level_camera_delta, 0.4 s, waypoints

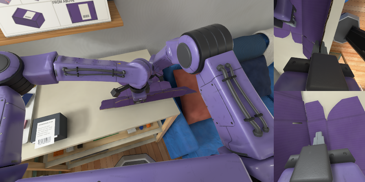R -4 619 427, -49 86 -10, -21 -1 98, 0. L 1 509 282, -1 100 7, 21 7 -98, 7. Base. Head -6 57. Camera 1420, 0 84 55, 100 0 0

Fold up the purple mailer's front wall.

R500506499499500499501 L507546471504500501493 B500500500 E500499
